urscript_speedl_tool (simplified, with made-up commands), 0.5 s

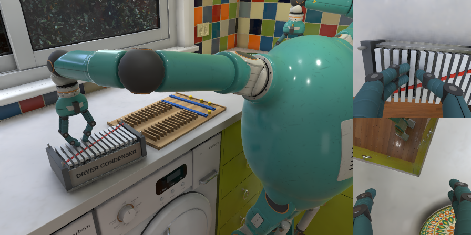R 517 324 1287, -1 100 0, -90 -1 43, 126, tips 0 -75 146, 12 74 147, -12 74 147. L -307 425 725, 2 100 -1, 77 -1 64, 10, tips 0 15 146, 12 -12 147, -12 -13 147. Base. Camera 525, -1 45 89, 100 3 0

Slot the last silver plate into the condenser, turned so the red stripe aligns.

right: speedl(in_tool([0.000, 0.000, 0.000, 0.00, 0.00, 0.00]), a=5)
right: rq_move(0)
right: set_thumb([0.000, 0.000, 0.000])
right: set_index([0.000, 0.000, 0.000])
right: set_middle([0.000, 0.000, 0.000])
left: speedl(in_tool([-0.001, 0.001, -0.033, 0.01, 0.01, 0.00]), a=5)
left: rq_move(226)
left: set_thumb([0.000, 0.000, 0.000])
left: set_index([0.000, -0.004, -0.001])
left: set_middle([0.000, 0.000, 0.000])
set_base([0.000, 0.000, 0.000])
